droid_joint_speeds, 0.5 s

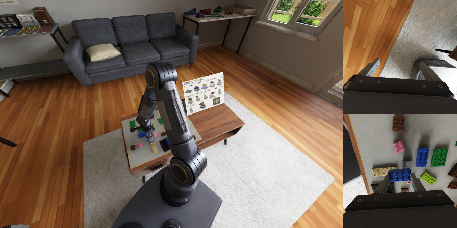R joints 3 42 -9 115 -36 23 -45, 404 -252 508, 1 0 -100, 93 -37 1, 56. L joints 27 29 -5 97 -21 46 -17, 421 438 598, 0 0 -100, 0 -100 0, 110. Torso joints 227. Base. Head -49 50. Camera 23 -57 1244, 42 -48 -77, -75 -66 0

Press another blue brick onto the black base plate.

[0.12, -0.17, -0.36, 0.50, -0.32, -0.46, -0.08, 0.58, 0.00, 0.00, 0.00, 0.00, 0.00, 0.00, 0.00, 0.00, 0.000, 0.000, 0.000, 0.000, 0.00, 0.00]
